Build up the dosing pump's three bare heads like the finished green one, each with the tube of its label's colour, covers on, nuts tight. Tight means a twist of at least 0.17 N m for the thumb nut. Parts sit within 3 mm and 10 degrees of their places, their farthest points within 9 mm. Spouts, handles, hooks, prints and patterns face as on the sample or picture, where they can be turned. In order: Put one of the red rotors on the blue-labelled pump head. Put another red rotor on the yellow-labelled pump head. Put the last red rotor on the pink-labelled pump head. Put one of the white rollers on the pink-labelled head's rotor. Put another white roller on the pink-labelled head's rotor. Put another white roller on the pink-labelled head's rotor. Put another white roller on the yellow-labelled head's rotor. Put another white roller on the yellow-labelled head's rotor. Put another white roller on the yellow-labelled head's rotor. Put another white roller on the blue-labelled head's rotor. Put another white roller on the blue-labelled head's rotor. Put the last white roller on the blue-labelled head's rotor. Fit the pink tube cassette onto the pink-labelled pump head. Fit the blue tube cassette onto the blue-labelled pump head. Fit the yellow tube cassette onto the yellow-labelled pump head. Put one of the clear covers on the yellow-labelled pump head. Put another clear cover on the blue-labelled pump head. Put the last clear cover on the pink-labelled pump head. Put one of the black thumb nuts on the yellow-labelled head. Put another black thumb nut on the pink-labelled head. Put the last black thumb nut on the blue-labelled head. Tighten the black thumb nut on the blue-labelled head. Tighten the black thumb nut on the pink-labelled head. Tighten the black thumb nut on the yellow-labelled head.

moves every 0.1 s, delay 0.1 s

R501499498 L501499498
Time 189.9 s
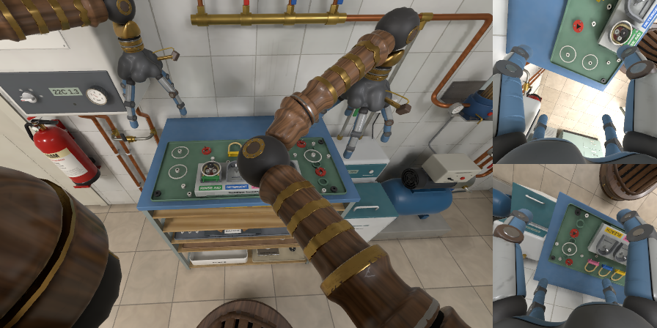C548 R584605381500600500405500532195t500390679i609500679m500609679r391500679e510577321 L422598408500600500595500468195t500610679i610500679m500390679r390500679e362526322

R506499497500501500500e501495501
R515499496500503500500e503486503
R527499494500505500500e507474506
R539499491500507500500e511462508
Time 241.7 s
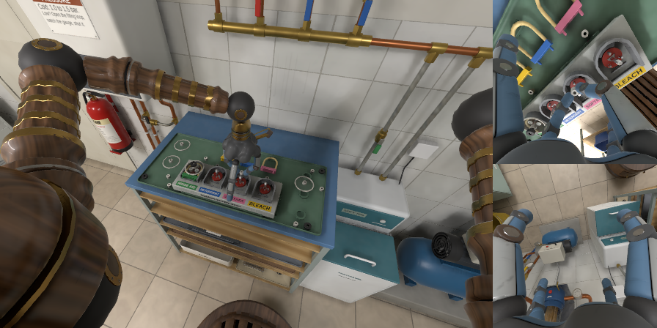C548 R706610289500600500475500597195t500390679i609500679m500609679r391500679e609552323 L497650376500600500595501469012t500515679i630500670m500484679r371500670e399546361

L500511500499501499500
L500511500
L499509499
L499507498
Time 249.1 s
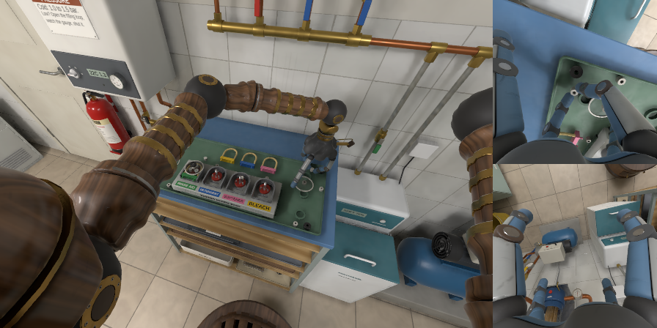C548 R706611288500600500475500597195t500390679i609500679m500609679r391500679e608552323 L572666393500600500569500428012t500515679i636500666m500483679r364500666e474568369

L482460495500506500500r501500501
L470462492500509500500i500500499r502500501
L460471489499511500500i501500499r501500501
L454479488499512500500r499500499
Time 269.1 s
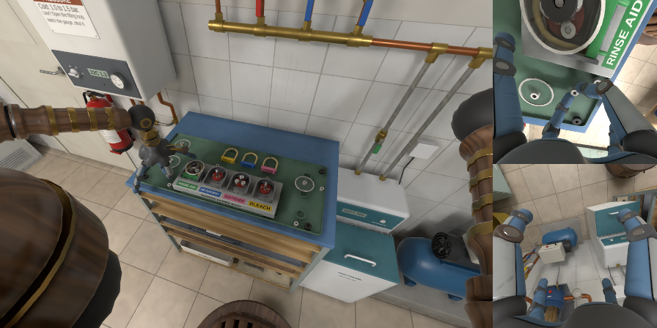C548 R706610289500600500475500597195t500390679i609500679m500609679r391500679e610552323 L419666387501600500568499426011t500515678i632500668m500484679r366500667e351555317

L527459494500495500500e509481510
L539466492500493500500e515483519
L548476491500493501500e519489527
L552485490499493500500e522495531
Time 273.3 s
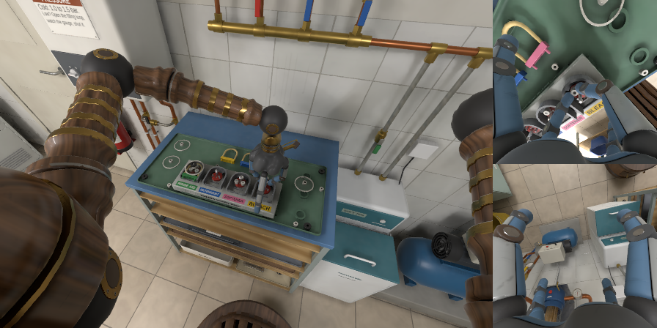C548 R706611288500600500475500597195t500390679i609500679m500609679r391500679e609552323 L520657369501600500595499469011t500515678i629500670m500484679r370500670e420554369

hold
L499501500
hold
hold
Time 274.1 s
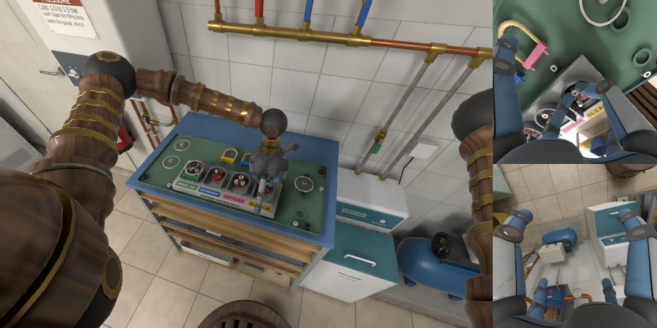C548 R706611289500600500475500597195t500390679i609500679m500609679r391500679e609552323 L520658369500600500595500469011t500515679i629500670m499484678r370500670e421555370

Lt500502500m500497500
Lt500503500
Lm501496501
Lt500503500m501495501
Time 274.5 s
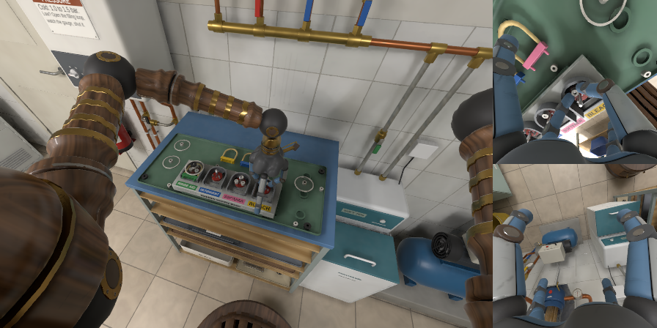C548 R706611289500600500475500597195t500390679i609500679m500609679r391500679e609552323 L520658369501600500595500469013t500517678i629500670m499484677r370500670e421555370

L499498499
L499492500t500503501m501494502
L500484498m501494502
L505475490t500502501i501500499m500498501r499500499
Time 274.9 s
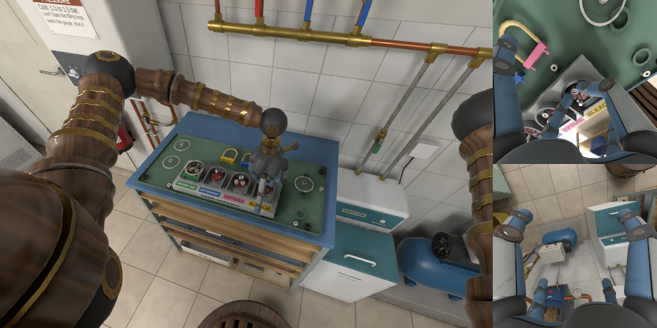C548 R706611289500600500475500597195t500390679i609500679m500609679r391500679e609552323 L520657369501600500595500469018t500519678i629500670m499481678r370500670e420554369

L511471480i508500495m500501500r492500495
L521477468i511500493r488500491
L528488458i511500493r489500491
L531497454i509500493r495500496
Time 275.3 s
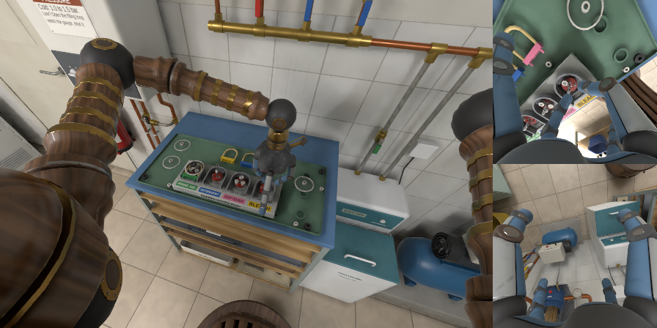C548 R706611288500600500475500597195t500390679i609500679m500609679r391500679e609552323 L526647361501600501595499470021t500520679i636500666m500479679r362500665e425548370

L530502454i506500495r497500497
L528509456499499500500i503500497r495500496
L525515460i504500496r494500495e542518503
L518522471
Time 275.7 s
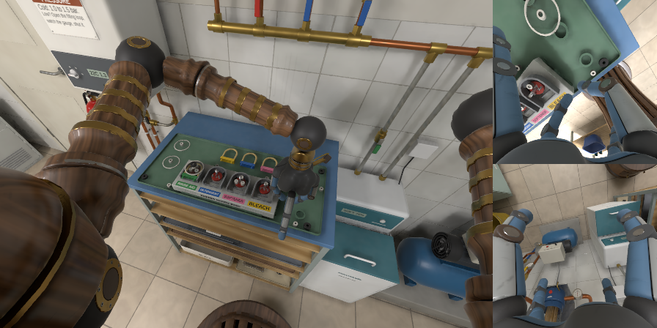C548 R706611289500600500475500597195t500390679i609500679m500609679r391500679e608552323 L539648341500600500595500470021t500521679i643500661m500480678r359500662e443549372

L510525484500500499500i505500496
L503520493
L499513498i503500497
L498506499
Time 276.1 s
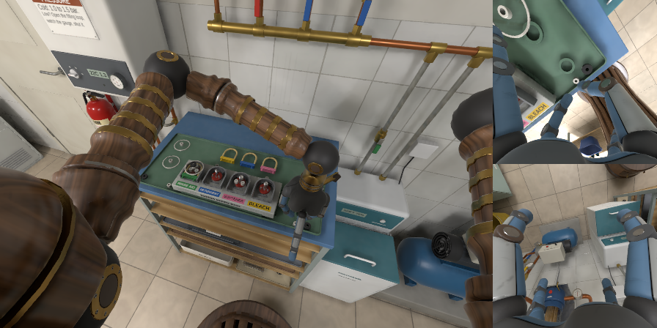C548 R706611289500600500475500597195t500390679i609500679m500609679r391500679e608552323 L544657333500600500596500471021t500521679i645500658m500480678r355500659e453556373

hold
hold
hold
hold
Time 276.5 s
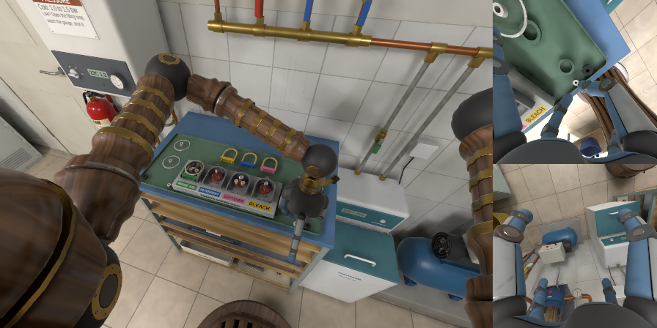C548 R706611289500600500475500597195t500390679i609500679m500609679r391500679e609552323 L544659333500600500596500471021t500521679i646500657m500480678r355500659e453557373

hold
L499506499
L499512498
L499515498
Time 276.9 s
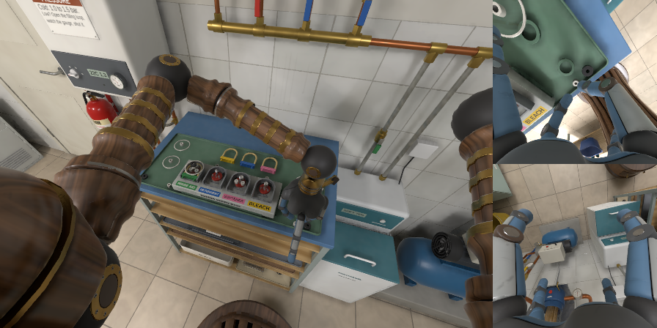C548 R706611289500600500475500597195t500390679i609500679m500609679r391500679e609552323 L544661333500600500596500471021t500521679i646500657m500480678r355500659e453558373

L500516499500500501500
L499514499
L498509499
L497505500
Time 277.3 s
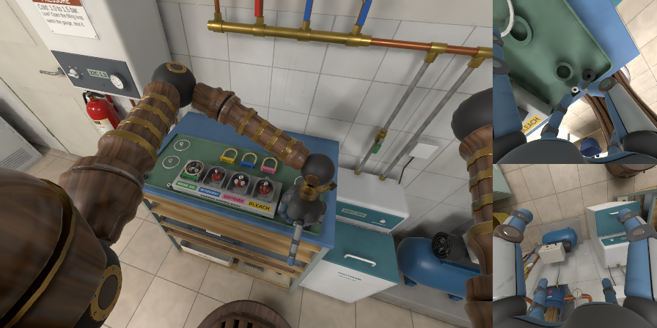C548 R706611289500600500475500597195t500390679i609500679m500609679r391500679e608552323 L544667332499600500596501471021t500521679i646500657m500480678r355500659e455562373

L496503501
L495503501
L495502500
L497501499
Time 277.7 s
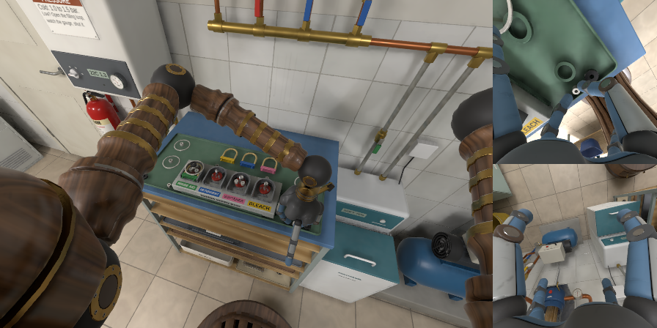C548 R706611289500600500475500597195t500390679i609500679m500609679r391500679e608552323 L543669333499600500596501471021t500521679i646500657m500480678r355500659e454563373

hold
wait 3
Lt500495500m500504500
hold
Lt500495500m500504500
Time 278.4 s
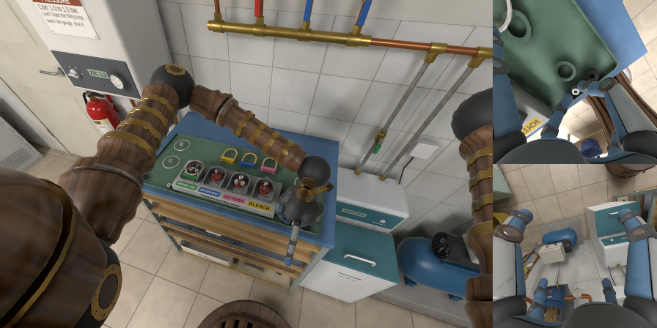C548 R706611289500600500475500597195t500390679i609500679m500609679r391500679e608552323 L543669333499600500596500471020t500520679i646500657m500481678r355500659e454563373

Lt500499500m500501500
Lt500497498i496500504m500505497r501500501
Li493500506r504500503
Lt500496498i493500506m500505498r506500505
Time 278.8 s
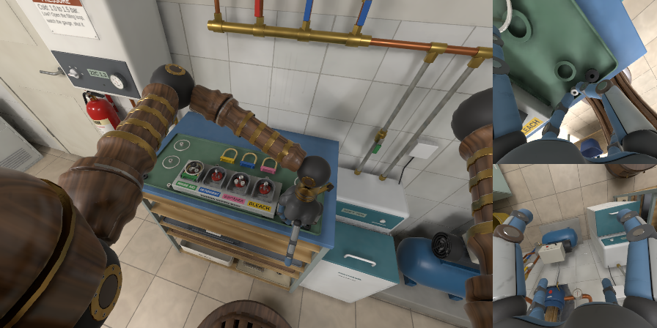C548 R706611289500600500475500597195t500390679i609500679m500609679r391500679e608552323 L543669333499600500596500471013t500516679i646500658m500484678r355500659e454563373

Li494500505r505500504
L499495499i494500505r507500505
L499488500
L498479501500502500500i498500501r506500504
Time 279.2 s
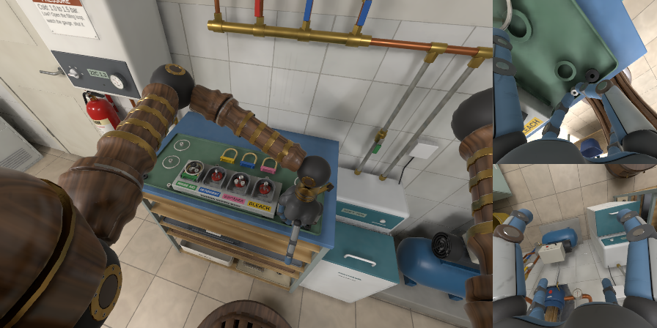C548 R706611289500600500475500597195t500390679i609500679m500609679r391500679e608552323 L543669333499600500596500471011t500515678i638500665m500484678r362500664e454563373

L496470502500507500500r506500504
L493466505500514500500
L489467510499521500500
L485471515499526500500
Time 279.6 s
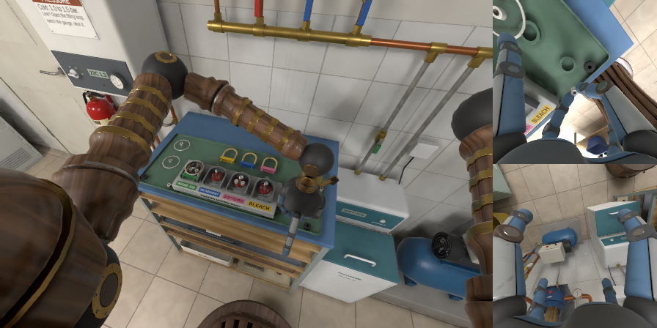C548 R706611289500600500475500597195t500390679i609500679m500609679r391500679e608552323 L542657334500600500592500460011t500515678i631500670m500484679r369500669e450555373

L481476520499527501500
L478483523499527501500
L477490524499527501500
L475495525499527501500
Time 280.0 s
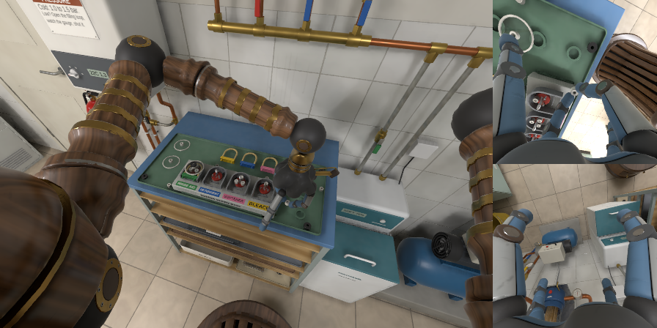C548 R706611289500600500475500597195t500390679i609500679m500609679r391500679e609552323 L534647343499600499569500427011t500515678i630500670m500484679r370500670e439547372

L475498526500527501500
L475500527500527501500
L475502526500528501500
L476504524500526501500
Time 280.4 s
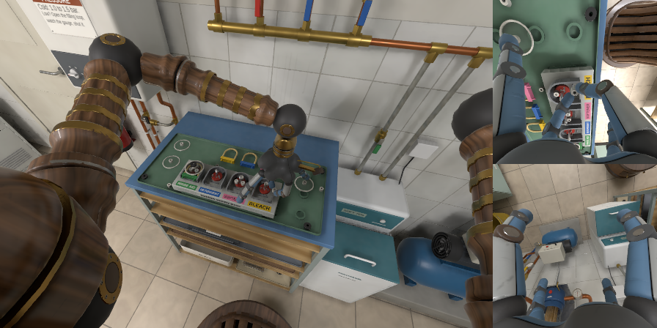C548 R706611289500600500475500597195t500390679i609500679m500609679r391500679e609552323 L524646354497600499534500406011t500515678i630500670m500484679r370500670e427546370

L479506521500522501500
L484508515501515501500
L491508508501507501500
L497506502
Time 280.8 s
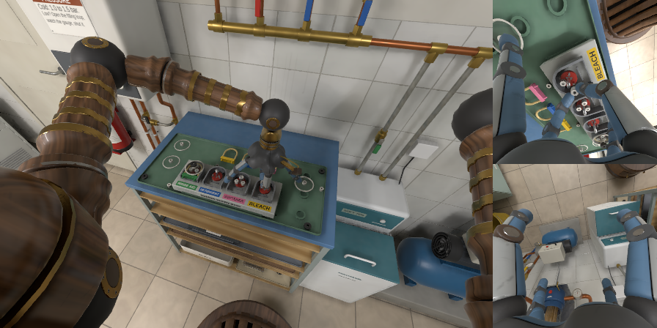C548 R706610289500600500475500597195t500390679i609500679m500609679r391500679e609552323 L516648364496600500501500400011t500515678i630500670m500484679r370500670e419548368

hold
hold
hold
hold
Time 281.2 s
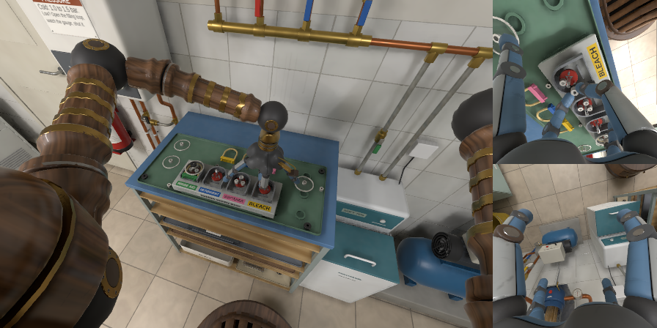C548 R706611289500600500475500597195t500390679i609500679m500609679r391500679e609552323 L515650364495600500500500400011t500515678i630500670m500484679r370500670e419548368

hold
L500505499
L500511499500500499500
L500511499
L499508499
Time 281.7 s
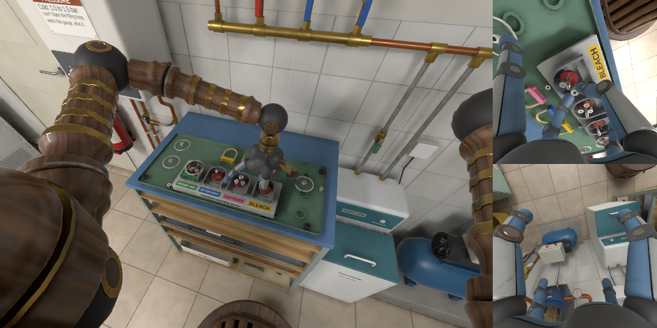C548 R706611289500600500475500597195t500390679i609500679m500609679r391500679e609552323 L515653364495600500500500400011t500515678i630500670m500484679r370500670e419550369

L499507499
L499507499
L499507499
L499506499
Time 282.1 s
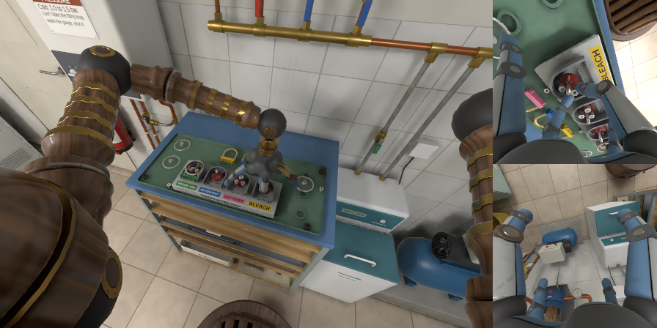C548 R706611289500600500475500597195t500390679i609500679m500609679r391500679e609552323 L515656364496600500500500400011t500515678i630500670m500484679r370500670e419552369

L499504499
Lt500498499m501505497
hold
hold
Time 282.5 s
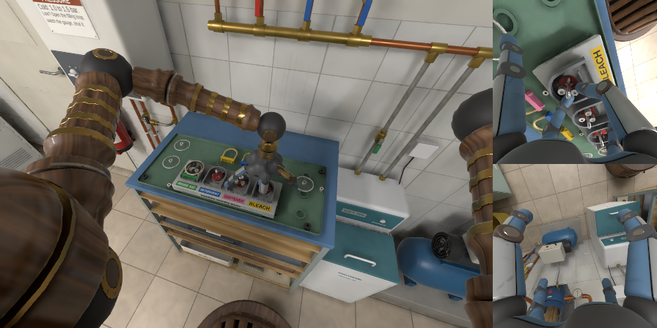C548 R706611289500600500475500597195t500390679i609500679m500609679r391500679e609552323 L515658364496600500500500400011t500515678i630500670m500484678r370500670e420553369

Lt500498499i503500498m500502499
Lt500499500i501500500m500499501
Lt500501500
Lt500502500m500498500
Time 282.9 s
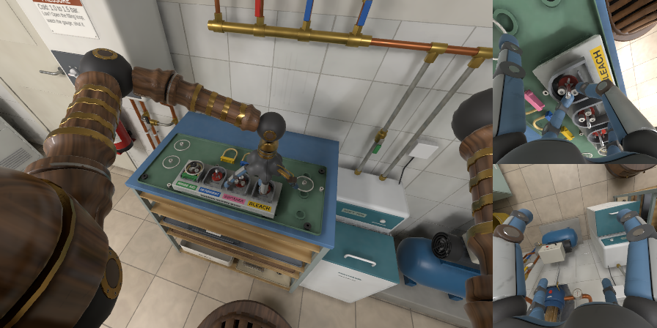C548 R706611289500600500475500597195t500390679i609500679m500609679r391500679e609552323 L515658364496600500500500400012t500516679i630500670m500484678r370500670e420553369

Lt500502499i499500501m500498499
Lt500502500i497500502m500497500
Lt500502500i506500496r494500496
Li508500494r493500495
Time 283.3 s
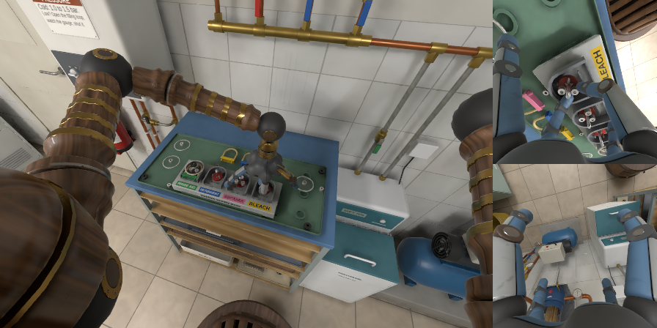C548 R706611289500600500475500597195t500390679i609500679m500609679r391500679e609552323 L515658364496600500500500400016t500518678i630500671m500482678r370500670e420553369

L500495499
L502488500
L513482501500501500500t500501500i506500496r496500497
L528480502500502500500i509500493r494500495
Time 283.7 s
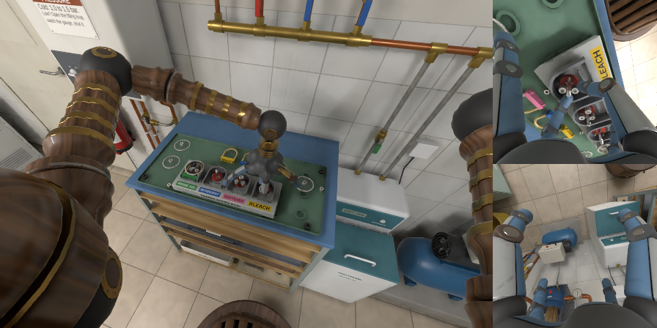C548 R706611289500600500475500597195t500390679i609500679m500609679r391500679e609552323 L516656364496600500500500400019t500519679i634500667m500481679r364500665e420552369

L542483504500504499500i509500492r493500494
L550488505500506499500i507500494r494500495
L553494505500508499500r496500497
L554497505500508498500
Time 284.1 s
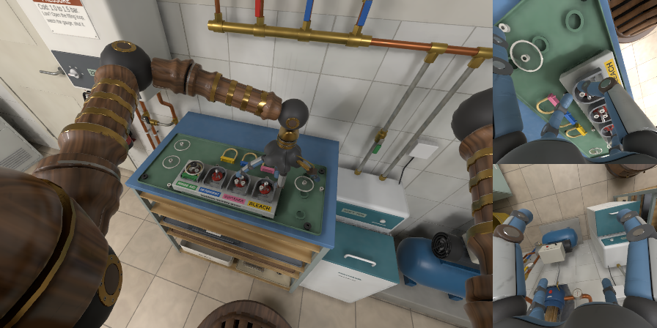C548 R706611289500600500475500597195t500390679i609500679m500609679r391500679e609552323 L533649366496600500494500400020t500520679i643500660m500480679r357500660e434550371

L554499505500508498500i501500499r499500499
L553501505501508498500
L552505505501508498500
L550510505501508498500
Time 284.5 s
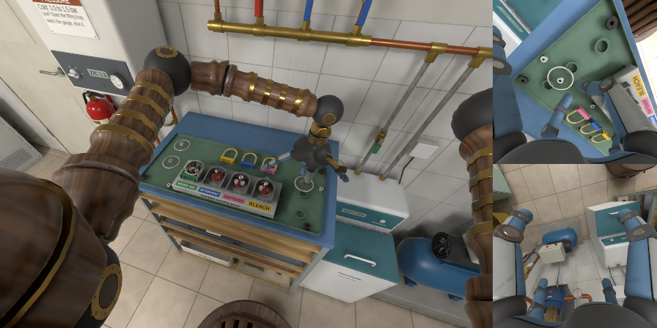C548 R706611288500600500475500597195t500390679i609500679m500609679r391500679e608552323 L557649368498600500482499402020t500520679i646500658m500480679r355500658e456554372

L541516504501507498500
L528521503501505498500
L515521502501503498500
L505516500
